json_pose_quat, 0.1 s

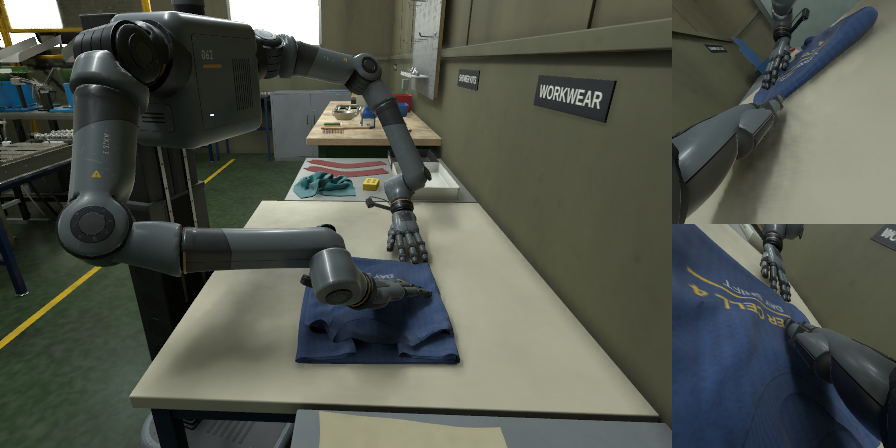R 514 -113 779, 17 16 -97, 42 88 22, 28, tips 58 103 74, 33 142 97, 6 152 102, -22 145 97. L 488 189 767, 11 -25 -96, -38 88 -28, 26, tips 58 -103 74, 33 -138 102, 6 -154 100, -22 -144 97. Base. Camera 639 -751 1268, -31 87 -39, 94 34 -1
{"right": {"position": [0.514, -0.113, 0.779], "rotation": [0.067, 0.224, 0.968, 0.097], "gripper": 0.028, "thumb": [0.058, 0.103, 0.074], "index": [0.033, 0.142, 0.097], "middle": [0.006, 0.152, 0.102], "ring": [-0.022, 0.145, 0.097]}, "left": {"position": [0.488, 0.189, 0.767], "rotation": [0.030, -0.198, 0.970, -0.136], "gripper": 0.026, "thumb": [0.058, -0.103, 0.074], "index": [0.033, -0.138, 0.102], "middle": [0.006, -0.154, 0.100], "ring": [-0.022, -0.144, 0.097]}, "base": [0.000, 0.000, 0.000]}

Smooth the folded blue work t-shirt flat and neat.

{"right": {"position": [0.519, -0.122, 0.780], "rotation": [0.066, 0.223, 0.968, 0.092], "gripper": 0.026, "index": [0.033, 0.141, 0.099], "middle": [0.006, 0.150, 0.104], "ring": [-0.022, 0.144, 0.097]}, "left": {"position": [0.487, 0.190, 0.765], "rotation": [0.028, -0.198, 0.971, -0.131], "gripper": 0.025, "index": [0.034, -0.143, 0.095], "middle": [0.006, -0.150, 0.104]}}
